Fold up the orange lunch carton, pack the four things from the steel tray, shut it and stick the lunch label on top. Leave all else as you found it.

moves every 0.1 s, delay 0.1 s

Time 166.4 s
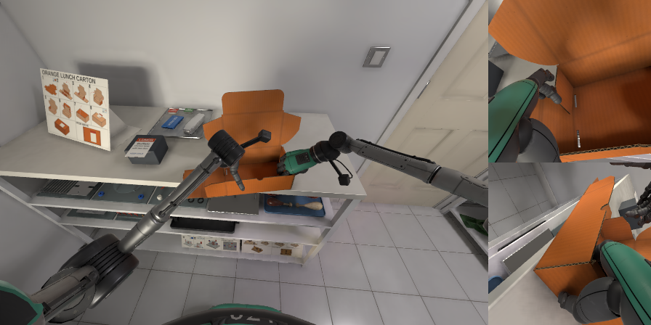C545 R541627356494593537402501482005t516541623i520561625m504561624r488560622l473560609e604558275 L489609346514599503540497409096t515529613i519369607m507387618r488376610l471380590e432596271 E503543

L500500500i502508506m498490496
Lm498495498
Ri500493498m500496498r500497499 L500499499
L500495497499502502500
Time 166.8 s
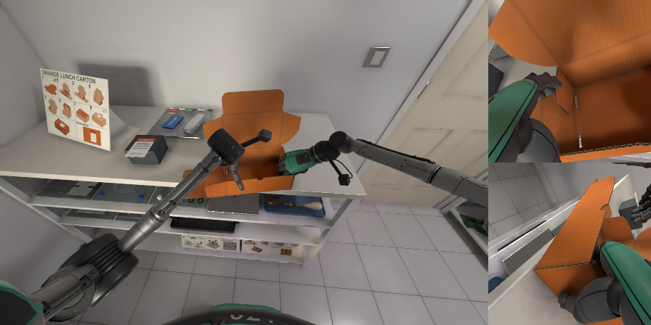C545 R541627356494593537402501482005t515541623i520561625m504561624r488560622l473560609e604558275 L489609346514599502540497408096t515529613i521376613m504377614r488376610l471380590e432596271 E503543

R501500501500499501500 L499492496499504503500
L500494497
hold
hold
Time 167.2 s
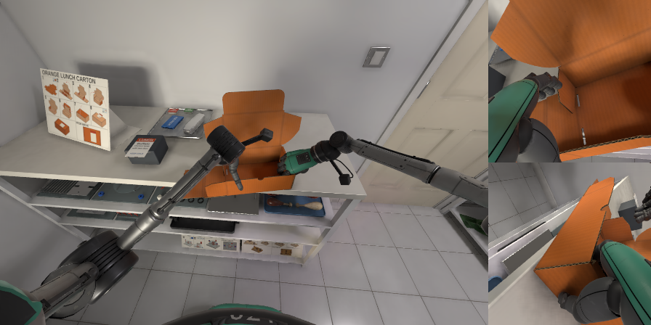C545 R541627356493593537402500481005t515541623i520561625m504561624r487560621l473560609e604558275 L489607345511599501537497407096t515529613i521377613m504376614r488376610l471380590e432595272 E503543

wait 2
L499499499
R500498499 L499498498
hold
L500499499
hold
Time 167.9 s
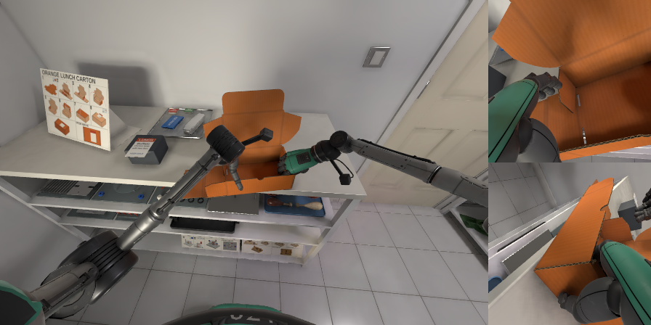C545 R541626356493593537402500481005t515541623i520561625m504561624r487560621l473560609e604558275 L489607344511599501537497407096t515529613i521377613m504376614r488376610l471380590e432595272 E503543

hold
hold
hold
hold
hold
hold
Rt499511496i500493498l500501500
hold
hold
hold
hold
hold
hold
hold
hold
hold
hold
hold
hold
hold
hold
hold
hold
Rt499511496m500495498
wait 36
Ri500492497m501495497r500498500
hold
hold
hold
hold
hold
hold
hold
hold
Ri500493498r500497499
Lt500499500i500502501m500501500
Lt500495504i500506505m500504503r500502502
Lt501490507i500512508m500509506r500507505l500503503
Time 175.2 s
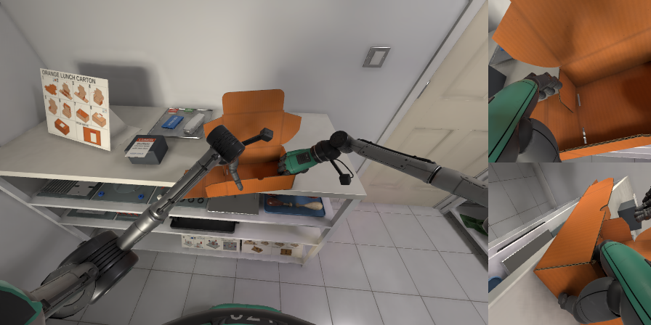C545 R541626356493593537402500481005t515540624i521560625m505560623r487559622l473561609e604558275 L489607344511599501537497407096t515528614i521379615m504378615r488376610l471380590e432595272 E503543

Lt497485509i500513509m500510508r499508507l500506506
Lt501488507i500510506m500513508r499511508l500509508
Lt503492503i500507503l501511509
Lt502497502i500504502r500509504
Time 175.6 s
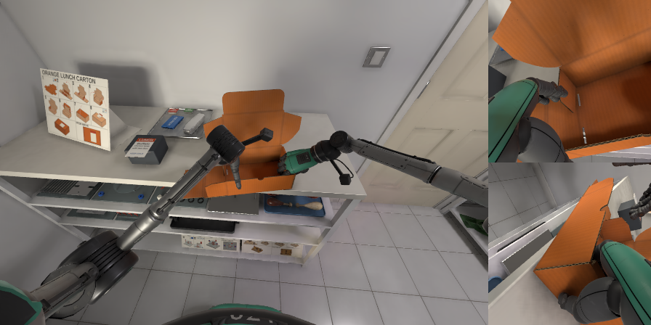C545 R541626356493593537402500481005t515540624i521560625m505560623r487559622l473561609e604558275 L489607344511599501537497407096t514514622i521391623m504390624r487386619l471388597e432595272 E503543

Ll501506504
hold
hold
hold
L499499501500508503500t500495501i500504501m500501500r500502500
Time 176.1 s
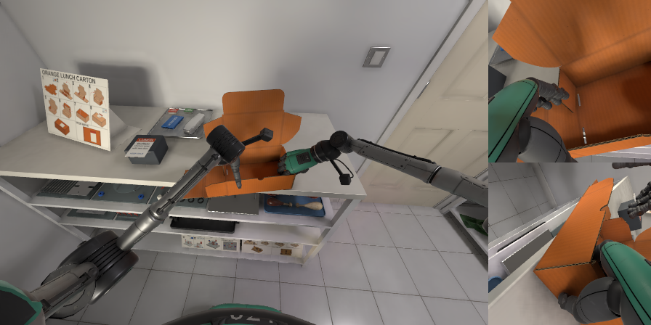C545 R541626356493593537402500481005t515540624i521560625m505560623r487559622l473561609e604558275 L489607344511599501537497407096t515512623i521394624m504393625r487393621l472396602e432595272 E503543

L499498503501515505500t500489501i500511501m500507500r500508500l500505503
L498497504502518506500t499484501i500515501m500512500r500513500l500509505
L498497503502518506500t499487500i500512500m500512500r500513500
L498497503502518506500t500488500i500512500m500512500r500513500l501509504
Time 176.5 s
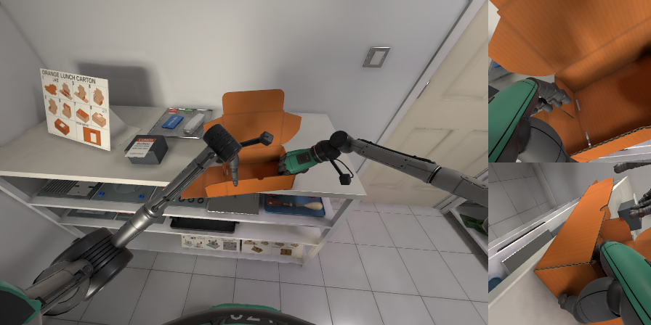C545 R541626356493593537402500481005t515540624i521560625m505560623r487559622l473561609e604558275 L488606345505600501520500402084t515501624i521405625m504400625r487401621l472400605e429593273 E503543

L498497503502518506500t500487500i500512500m500512500r500513500l501510503
L498497503501518506500t500486500i500512500m500512500r500513500l500511502
L498497503501518506500t500489500i500511500m500512500r500512500l500511501
L498497503502518506500t500497500i500505500m500512500r500505500l500511500
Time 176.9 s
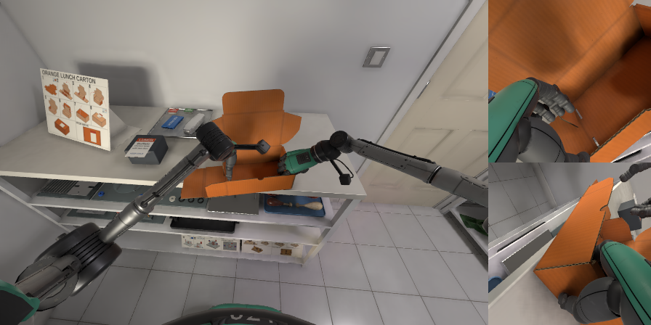C545 R541626356493593537402500481005t515540624i521560625m505560623r487559622l473561609e604558275 L487605347496600503493502400052t515485624i521420625m504416625r487418621l473414609e424591275 E503543

L498497503502518505500t500499500i500504500m500505500r500505500l500504500
L498498503502518505500t500502500i500501500l500504500
L498498503502518505500t501493499i500505499m500501499l500503500
L498498503503517505500t500499500i500501500m500503500l500501500
